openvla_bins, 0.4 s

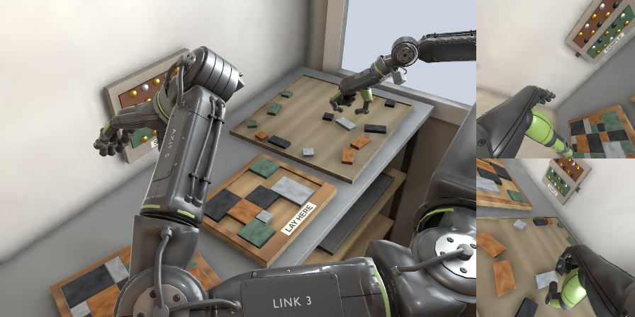R 314 -128 1172, -4 78 63, -98 -14 12, 18, tips 16 24 107, 17 70 108, 6 44 74, -10 40 66, -21 39 60. L -163 7 687, -24 84 48, 80 45 -40, 96, tips 15 12 123, 21 -106 124, 4 -106 125, -13 -107 122, -28 -104 102. Base. Camera 701, -5 -78 -63

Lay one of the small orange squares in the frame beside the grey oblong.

172 88 175 129 166 153 46 128 128 128 128 128 128 128 128 128 128 128 128 128 128 128 128 128 128 128 128 128 255 128 128 128 128 128 128 128 128 128 128 128 128 128 128 128 128 128 128
